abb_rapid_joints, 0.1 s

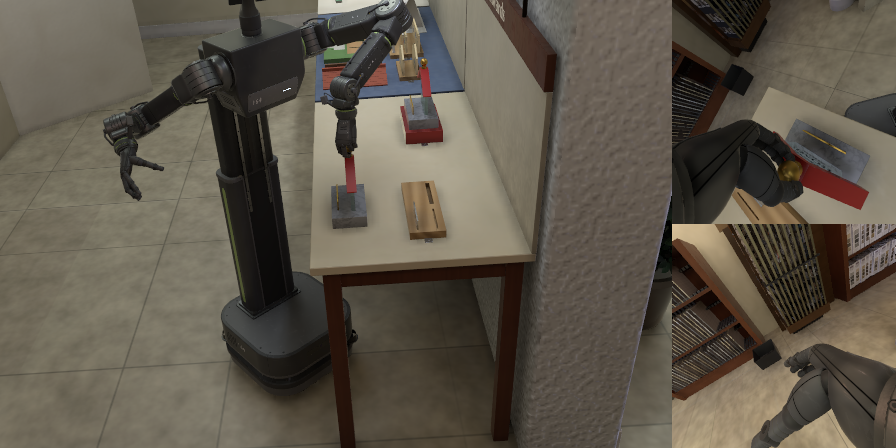R joints -55 18 82 135 80 -60 73, 234 -513 313, 79 39 -47, 27 -91 -30, 81, tips 13 -10 103, 18 89 104, 3 90 105, -11 90 102, -24 88 86. L joints 114 28 -124 122 89 -53 30, 382 73 225, -19 42 -89, -46 76 46, 21, tips 13 -17 104, 20 -50 105, 5 -51 105, -9 -36 47, -19 -35 43. Torso joints 869. Base. Camera 1879 -1162 1246, -66 51 -55, 65 76 -7
T_ROB_R: MoveAbsJ [-55.1,18.1,81.6,134.7,80.0,-60.0,73.1], vmax, fine, tool0;
T_ROB_R: g_MoveTo 80.6;
T_ROB_R: Set_thumb [12.5,-10.4,103.3];
T_ROB_R: Set_index [17.8,89.0,104.3];
T_ROB_R: Set_middle [3.3,89.6,105.3];
T_ROB_R: Set_ring [-10.6,89.9,102.2];
T_ROB_R: Set_little [-23.6,87.9,85.7];
T_ROB_L: MoveAbsJ [113.9,28.0,-124.3,122.3,89.2,-53.1,29.8], vmax, fine, tool0;
T_ROB_L: g_MoveTo 20.8;
T_ROB_L: Set_thumb [12.7,-17.1,104.4];
T_ROB_L: Set_index [19.9,-49.7,105.0];
T_ROB_L: Set_middle [5.2,-51.2,104.8];
T_ROB_L: Set_ring [-8.9,-36.3,47.2];
T_ROB_L: Set_little [-18.6,-34.7,42.9];
Set_torso [868.6];
Set_base [0.0,0.0,0.0];

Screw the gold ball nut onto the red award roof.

T_ROB_R: MoveAbsJ [-55.2,18.2,81.7,134.8,80.0,-60.1,73.3], vmax, fine, tool0;
T_ROB_L: MoveAbsJ [111.4,29.0,-122.2,122.0,94.8,-52.7,-10.4], vmax, fine, tool0;
T_ROB_L: g_MoveTo 5.7;
T_ROB_L: Set_thumb [11.4,-32.3,100.9];
T_ROB_L: Set_index [19.5,-46.3,104.2];
T_ROB_L: Set_middle [5.2,-46.7,103.7];
T_ROB_L: Set_ring [-9.1,-36.4,47.0];
T_ROB_L: Set_little [-18.3,-34.7,42.8];
Set_base [-0.1,0.4,0.0];
